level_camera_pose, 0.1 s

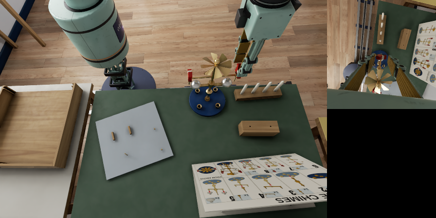R 220 537 404, 1 100 -3, 2 -3 -100, 52. Camera 1602, -9 91 41, 100 10 0
R555634351501600497502497400052

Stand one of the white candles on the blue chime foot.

R557625351499600497502497400052
